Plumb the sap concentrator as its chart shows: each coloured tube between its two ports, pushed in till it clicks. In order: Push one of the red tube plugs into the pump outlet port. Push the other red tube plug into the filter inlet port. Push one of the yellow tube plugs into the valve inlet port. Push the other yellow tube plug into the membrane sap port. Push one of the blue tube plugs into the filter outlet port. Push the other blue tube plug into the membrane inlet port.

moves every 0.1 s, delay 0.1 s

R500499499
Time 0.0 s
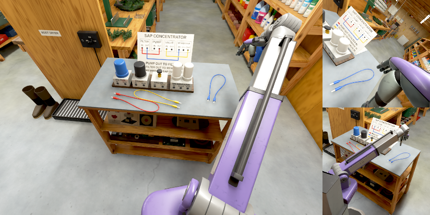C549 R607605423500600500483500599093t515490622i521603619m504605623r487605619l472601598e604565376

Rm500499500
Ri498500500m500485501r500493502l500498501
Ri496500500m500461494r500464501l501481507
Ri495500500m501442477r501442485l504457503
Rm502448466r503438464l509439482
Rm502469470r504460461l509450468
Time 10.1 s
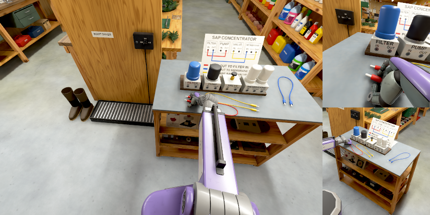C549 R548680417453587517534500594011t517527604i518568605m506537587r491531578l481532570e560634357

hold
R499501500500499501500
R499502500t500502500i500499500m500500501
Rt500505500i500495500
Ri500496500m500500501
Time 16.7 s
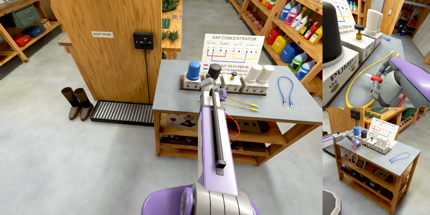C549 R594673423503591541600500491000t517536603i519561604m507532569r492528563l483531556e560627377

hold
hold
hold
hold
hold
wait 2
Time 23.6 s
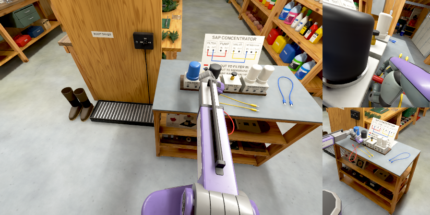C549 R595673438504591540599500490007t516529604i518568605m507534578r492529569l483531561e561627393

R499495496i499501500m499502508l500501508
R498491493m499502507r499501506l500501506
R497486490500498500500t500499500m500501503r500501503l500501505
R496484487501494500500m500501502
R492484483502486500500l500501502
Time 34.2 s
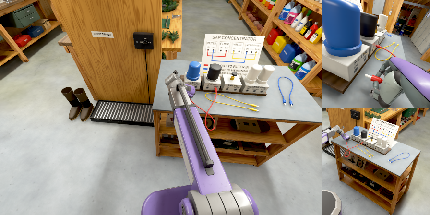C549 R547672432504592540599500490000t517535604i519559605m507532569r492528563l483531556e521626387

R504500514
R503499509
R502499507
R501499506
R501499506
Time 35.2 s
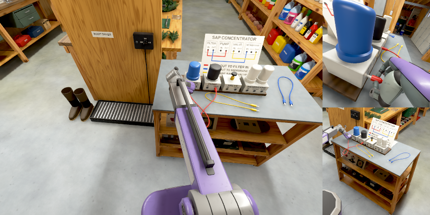C549 R548672440504592540599500489000t517535604i519559605m507532569r492528563l483531556e521626394

Rt502515492i503485490
Rt503516490i504483488
Rt503518488i504482486
Rt503520487i504480485
hold
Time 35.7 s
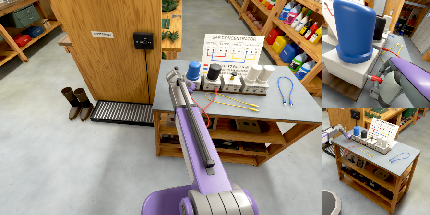C549 R548672440504592540599501489000t517536604i519559604m507532569r492528563l483531556e521626394

hold
R499499505
R498500508
R498500510
R498499510
R499499510
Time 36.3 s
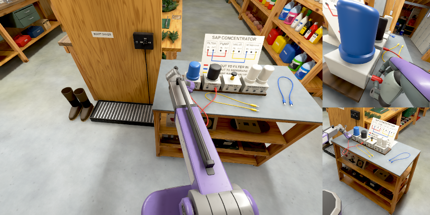C549 R548672442504592540599500489000t516536604i519559604m507532569r492528563l483531556e521626397

R499499512
R499499512
R499499512
R499499511
R499499511
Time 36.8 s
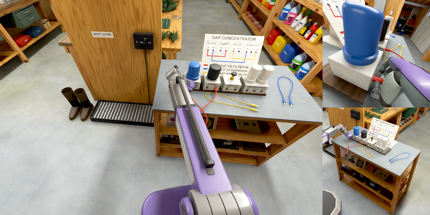C549 R547674442504591540599501488000t513537603i519559605m507532569r492528563l483531556e520628397

hold
hold
R499500504
R498500500
R498501498
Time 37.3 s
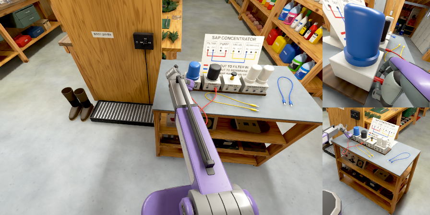C549 R547673443504591541599500489000t512537604i519559604m507532569r492528563l483531556e520628397

R498500497
R498500497
hold
R498499498500500500500
hold
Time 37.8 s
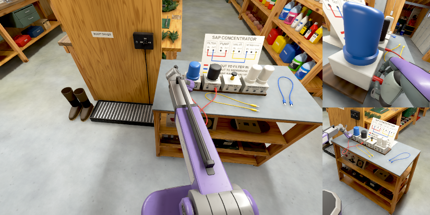C549 R548672444504591540599500489000t515536604i519559604m507532569r492528563l483531556e521626398

hold
R500499499
hold
hold
hold
R500499499
hold
hold
hold
Rt504519487
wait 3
Rt503516490i503483488
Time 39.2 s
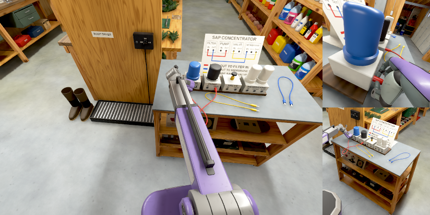C549 R548672444504591540599500489000t514536604i519559604m507532569r492528563l483531556e521626398

Rt501506497i501493496
Rt500499500i500501500r500500501l501500500
Rr500500499l500500499
R501499499t500499500r500500499l499500500
Rt500499500i500500499r500500499l500500501
Rt500497501i499501500l500500501
Rt501493500i499506501m500500505r500500503l500500502
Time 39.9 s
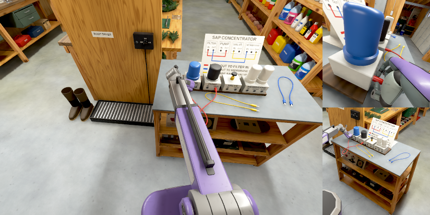C549 R548672444504591540599500489000t513534604i519562605m507532569r492528563l482531555e521626398

Rt503492500i499506501m500501510r499501506l501499506
Rt503496499i499504500m499503513l500501511
Rt503500500m499502510r499502509l500500507
R499497497t502500500i500501500m499503508
R498494495t501499500i500501500m500501503r500502506l500500505
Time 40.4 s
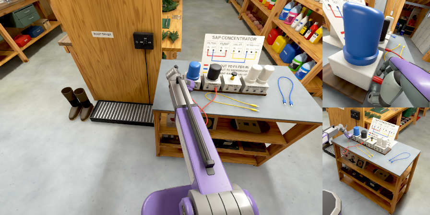C549 R548672444504591540599500489008t517528604i517568605m506534583r491530573l482531564e521626398

R501488492500501500500m500501502r500501503
R506483489500502500500m500501502r500501503l500502506
R515483487500504500500l500501502
R524486485500506500500l500501502
R537493485500509500500l500501501
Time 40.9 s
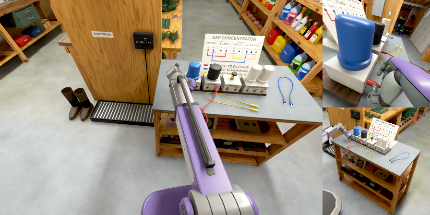C549 R551666439505591540599500486011t518527604i518569606m506536586r491531578l482532569e524621394

R547497484500512500500
R551501485500513500500
R552501485500513499500
R552502485500514499500
R554502484500516499500
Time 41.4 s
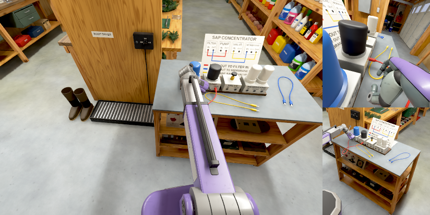C549 R577666431514591538593500464011t518527604i518569606m506536587r491531578l482532570e542621393

R552502484501517500500
R551501484501518500500
R549501484500519499500
R549500485499521499500
R550500485500523499500
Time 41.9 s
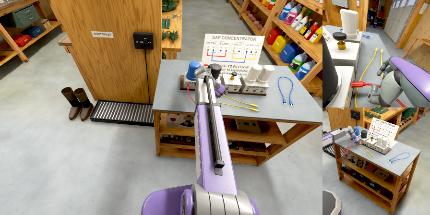C549 R599667424524591534580501441011t518527604i518569606m506536587r491531578l482532570e561622397

R551499485500526499500
R551499485500529499500
R551498487500532500500
R552497488500534500500
R553497488499535500500
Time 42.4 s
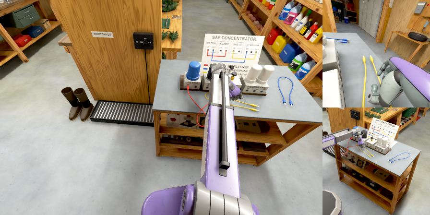C549 R625666417537591519544501410011t518527604i518569606m506536587r491531578l482532570e586621408

R549499488499533499500
R543502489500529499500
R532506492500522499500
R523509494500516500500
R513510496500509500500
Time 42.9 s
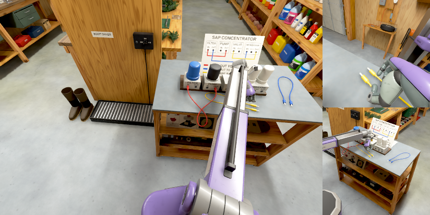C549 R645668411542591499497500400011t518527604i518569606m506536587r491531578l482532570e612624417

R505509498
hold
hold
R500499499
hold
hold
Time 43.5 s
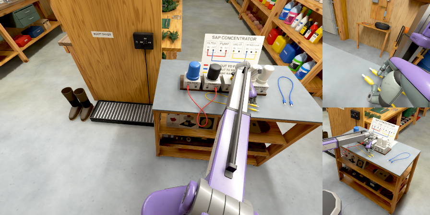C549 R648671410542591497492500400011t518527604i518569606m506536587r491531578l482532570e614626417

hold
hold
hold
R499499500
hold
R499499499
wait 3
R504503498500499498500
R508507496499499496500
R512513494499498495500
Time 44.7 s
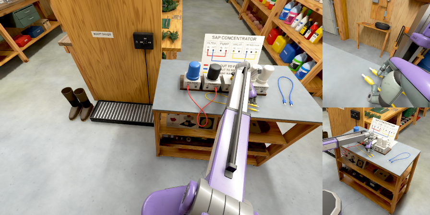C549 R649672410544590497493500400011t518527604i518569606m506536587r491531578l482532570e614628417

R512516493499497494500
R509516494
R505513496500499497500
R502510498
R500507499
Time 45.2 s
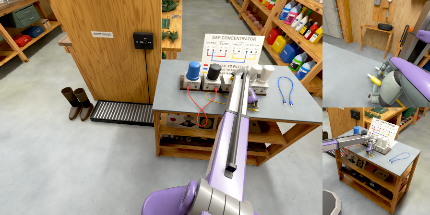C549 R653679408550587497496499400011t518527604i518569606m506536587r491531578l482532570e615635415

R499505500
R500505500t500504500i500496500
Rt500505500i500495499
Ri501495499
Ri501495499
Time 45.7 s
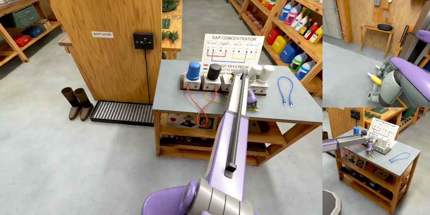C549 R653679408549587496495498400005t518530604i518565605m506535586r491531578l482532570e615636416

Ri501495499
Rt500501500i500495499
Rt500502500i500495499
Rt500504500i501495499
Rt500501500i500499500
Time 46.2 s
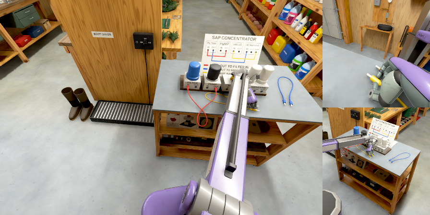C549 R653679408549587496495498400000t517533604i519559604m506535586r491531578l482532570e615636416

Rt501505498i501496498m500501499r500499498l501500499
R500502499t501506497i501495497m501500497r500499496l501499497
R500499499t500505497m501499497
R500492499t500505497i501494497m501499497r500499496l501499497
R500484499t500506497m500499497r500499496l501500497
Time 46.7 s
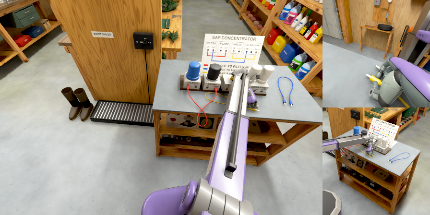C549 R653679408549587497495499400000t518535604i519558604m507534583r491531575l482531567e615635415

R500482499t501506496i501493496m500499496r500499496l501500497
R500489499t501507496m500499496r500499496l501500496
Rt501505496m500499496r500499496l501500496
Ri501494497m500499496r500499496l501500496
Rm500499496r500499496l501500496
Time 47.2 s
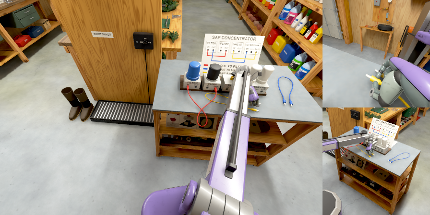C549 R653674408550587497495499400000t517535605i519558604m507533577r492529570l483531561e615631415

Rt500506495i501493496m500499496r500499496
R499498499500497500500t501509494i502491494m500500496r500500496
R497498498500494500500l500500499
R495497496500489501500m500500497r500500497
R494496495500484501500r500500497
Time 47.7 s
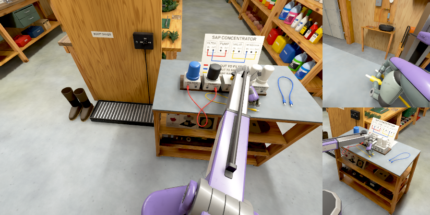C549 R652674408550587500501499400000t517535605i520558604m507532572r492528566l483531557e612630412

R492495494500480501500l501500500
R491495493500477501500r500501498
R491495493500476502500
R491495493500477501500
R491495494500477501500i501491495
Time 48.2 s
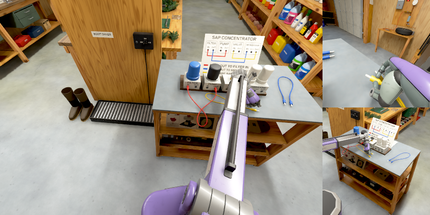C549 R648672406544588518539500408000t518535605i520558603m507532570r492529564l483531557e602628398

R491496493500476501500
R491495493500476501500t501510493i502490494
R490495494499476501500t501512492i503488493
R485496498499476501500t500509494i501491495m500500499
R479497502499475501500t501508496i500493496
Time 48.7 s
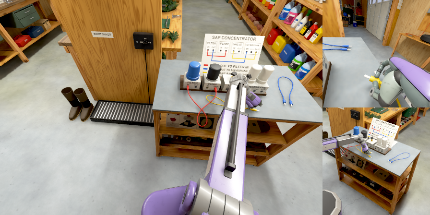C549 R644670404533589531570499428000t518541601i521551600m507532570r492529564l483531557e594626382

R471498507499476501500t501509496i501493496
R471499508499480501500t502512494i502490494
R482499506500489501500t502514492i503488492
Rt503516489i503486489
Rt503517488i503486488
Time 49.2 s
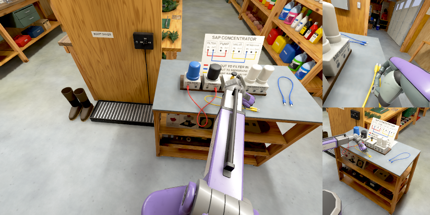C549 R632670407521590538588500452000t517542602i520551601m507532569r492529564l483531557e586625375

R500499499500500500500t503515489i503488489r500500498l500500499
R500499500500502500500t502511492i502492492m500500502r499500500l500500501
R500499500500506500500t501498499i500504499m500500503r499501505l500500506
R500500500501511499500t500487502i498517503m500502510r499500509l500501511
R500500501501516499500t499484501i498519504m499504515r499502511l500501512
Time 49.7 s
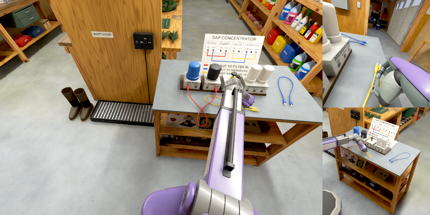C549 R633670407523590537586500448000t517541602i520553600m507532572r492529567l483531559e586625377

R501500501501522499500t500488501i498515504r500502507
R501499502501527499500t500492501m499503508r500502504l500501505
R501499502501530499500t500497501i499501501m500501503r500501502
R501500502501531498500l500501502
R501500502501531498500
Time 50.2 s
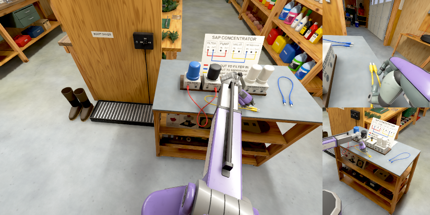C549 R633670408538589527557500418013t517526604i518570605m506536586r491531578l482532569e587626393

R501500502501531498500
R502500502501528499500t501501500l500500501
R502500502500524499500
R501500501500518499500
R501499500500513499500
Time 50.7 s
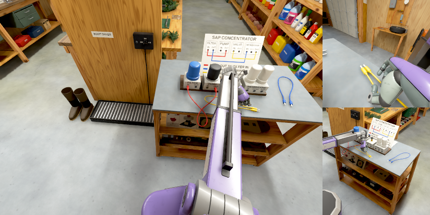C549 R634670408549587506512500401012t518527604i518570605m506536586r491532579l482532570e594627408

R501499500500508500500
hold
hold
hold
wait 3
R502503499500498501500
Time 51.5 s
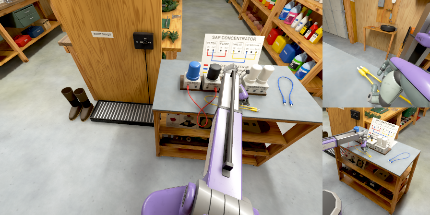C549 R635670408550587503505500400012t518527604i518570605m506536586r491532579l482532570e596627411

R504508499500496502500
R506514499500493503500
R507517499499492503500
R506516499499494503500
R503513500
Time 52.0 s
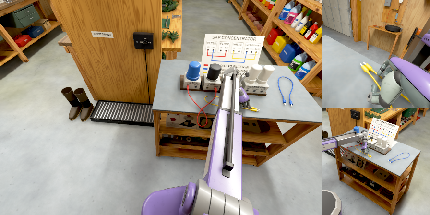C549 R637677408545589506515499401012t518527604i518570605m506536586r491532579l482532570e598632409

R501510500
R500507499
R503503499
R506500500501499500500
R511499501i500499500
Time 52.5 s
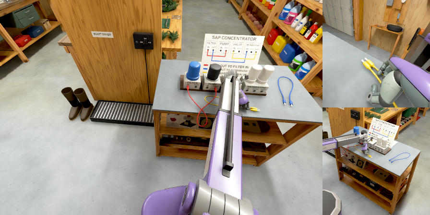C549 R639680409545589507516500401012t518527604i517570605m506536586r491532579l482532570e599634409

R514499502
R516499502
R516499502i500499500
R516499502
R516499502
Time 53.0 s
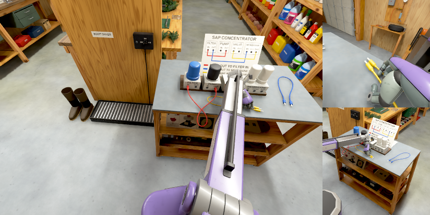C549 R647680410545589507516500401011t518527604i518569605m506536586r491532579l482532570e606634410

R513499501
R509498501
R504495500
R501490499500501500500
R497483496500504500500
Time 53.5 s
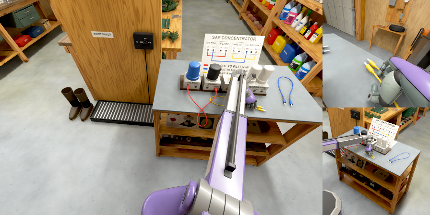C549 R650678410545589507516500401011t518527604i518569605m506536586r491532579l482532570e609633411

R494479494500506500500
R492481494500508500500
R493486495500508500500
R496493497499506500500
R498497498
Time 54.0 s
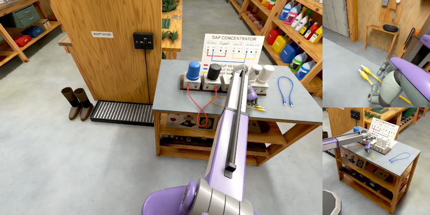C549 R647671408545589502505500400011t518527604i518569605m506536586r491532579l482532570e609627412

hold
hold
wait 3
R501502501501497501500
R502507503501495502500
R504512505500492503500
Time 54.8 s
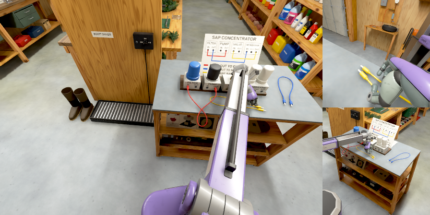C549 R648672408544590503507500400011t518527604i518569605m506536586r491532579l482532570e609627412

R504516505500492503500
R503516504500494503500
R501514501
R501509500501498500500
R500506499
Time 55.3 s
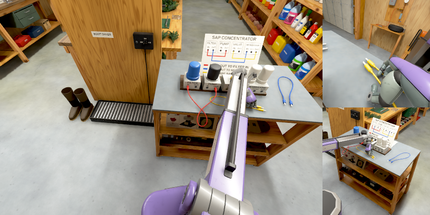C549 R649680410540591507515500401011t518527604i518569605m506536586r491532579l482532570e610633411

R500502499500500500500
hold
hold
Rt500501500i500498500
Rt500505500i501495499
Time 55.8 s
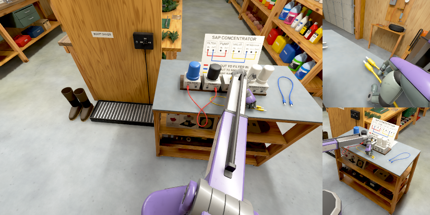C549 R649680410540591507516500401010t518527604i518568605m506536586r491532579l482532570e610634411

hold
Ri501495499
Rt500502500i500496499
Ri500496500
Rt500502500i500496500
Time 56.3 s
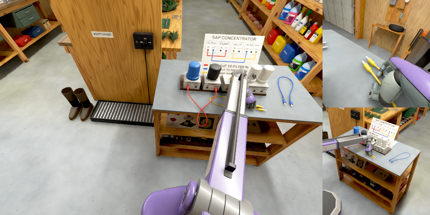C549 R649680410540591507516500401002t518532604i519561604m506536586r491532579l482532570e610634411

Rt500503500i501496499
Rt500504500i501495499
Rt500504500i501495499
Rt500504500i500496499
Rt500504500i500495499
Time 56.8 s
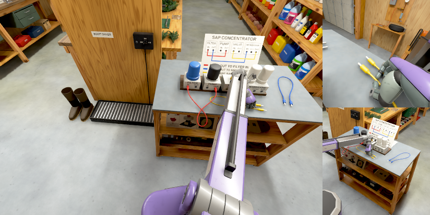C549 R649680410540591507515500401000t517537604i519556604m506536586r491532579l482532570e610634411

Ri501495498
Rt500504500i501495498
Rt501501498i501497497
Rt501505496i501494495m500499497r500499496l501500498
Rt501506496i501493495m500498496l502499496
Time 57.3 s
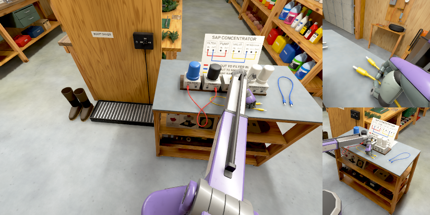C549 R649680410540591507515500401000t518537604i520554603m506536586r491531578l482532570e610634411

R500496500i501494496m500498496r500499496
R500493500m500498496r500499496l502499496
R500489502500499500500i501494496m500498496r500499496l501499496
R500488503500498500500t500507497m500499496r500499496l501499496
R501491506500497500500t501507496m500499496r500499496l501499496
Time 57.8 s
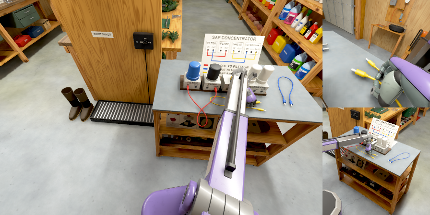C549 R649677411540591507517500401000t518538604i520554603m506533580r492530573l483531563e610631412

R502496508500496500500i502493495m500499496r500499496l501500496
R502503506m500499496r500499496
R501507503501498500500m500499496r500499496l500500498
R500508501t501508496m500499496r500499496l500500498
R500506500
